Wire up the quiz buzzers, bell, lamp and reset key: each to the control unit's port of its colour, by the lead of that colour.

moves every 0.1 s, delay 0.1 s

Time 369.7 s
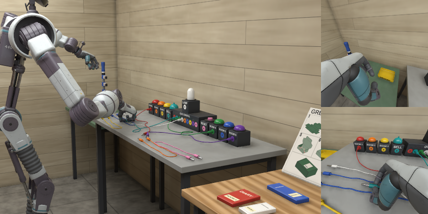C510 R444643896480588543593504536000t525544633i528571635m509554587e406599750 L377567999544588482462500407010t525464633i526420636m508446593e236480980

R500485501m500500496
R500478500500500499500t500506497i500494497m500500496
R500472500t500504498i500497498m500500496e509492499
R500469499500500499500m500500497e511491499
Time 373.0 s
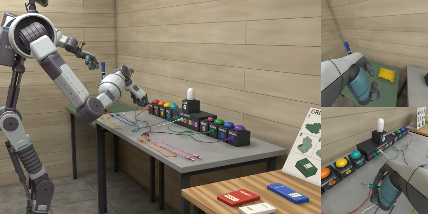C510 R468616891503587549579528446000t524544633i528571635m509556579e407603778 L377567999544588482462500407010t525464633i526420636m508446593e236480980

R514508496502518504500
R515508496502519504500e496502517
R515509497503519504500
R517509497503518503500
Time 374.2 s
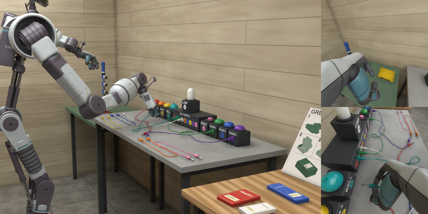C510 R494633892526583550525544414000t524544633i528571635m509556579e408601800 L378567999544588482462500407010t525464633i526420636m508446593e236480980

R509508505
R503503502
Rt501507497i500493497
Rt501505498i500495498
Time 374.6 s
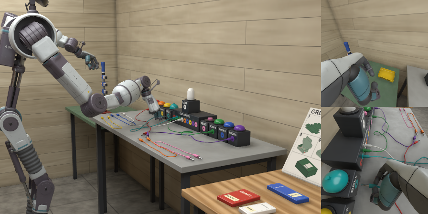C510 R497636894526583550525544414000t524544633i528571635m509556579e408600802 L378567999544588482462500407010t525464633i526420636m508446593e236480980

Rt501504498i500496498
hold
R502500500500499499500
R506499501501498498500
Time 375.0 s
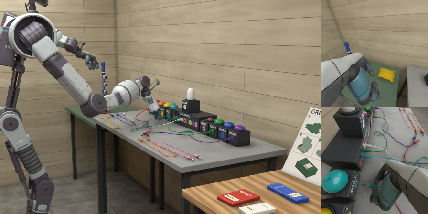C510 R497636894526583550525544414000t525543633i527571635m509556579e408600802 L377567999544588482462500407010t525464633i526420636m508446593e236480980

R508499502501497498500
R508499503501497498500
R507499503
R507499503
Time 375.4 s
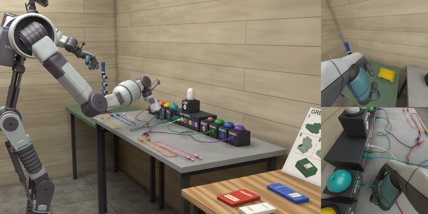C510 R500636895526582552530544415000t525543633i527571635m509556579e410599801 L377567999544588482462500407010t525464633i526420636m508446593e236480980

R505499503500500499500
hold
hold
hold
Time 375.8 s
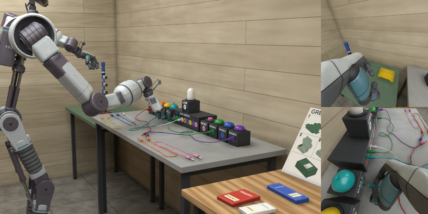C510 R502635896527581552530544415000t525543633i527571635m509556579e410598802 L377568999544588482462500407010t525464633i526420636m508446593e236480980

R504500502t501505498i501495497m500500501
R508500504t501509496i502492495
R510500505t501512495i502489494
R509501504t501509496i501492496
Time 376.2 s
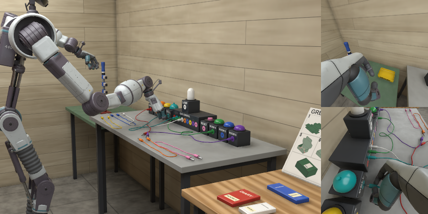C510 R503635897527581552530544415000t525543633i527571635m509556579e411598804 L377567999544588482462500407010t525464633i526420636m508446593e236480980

R506500503t501503499i500497499
Rt501499500i500501500
R502500501
Rt501498500i500501500
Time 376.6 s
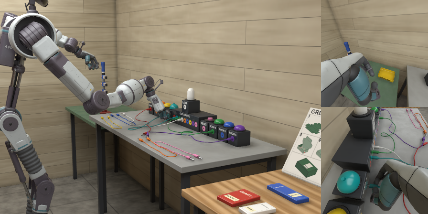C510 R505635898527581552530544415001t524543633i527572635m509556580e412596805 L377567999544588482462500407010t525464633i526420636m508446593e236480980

Ri500501500
Rt500496500i499503500
Rt500494500i499508500m500499504
Rt500495500m500500507
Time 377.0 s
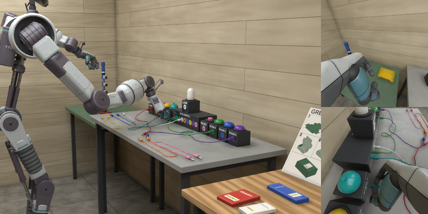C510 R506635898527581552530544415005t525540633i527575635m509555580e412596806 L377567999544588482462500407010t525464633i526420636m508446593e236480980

Rt500498500i500504500m500500507
R499500499m500500507e502499497
R495502497i500499500m500499506
R491503495
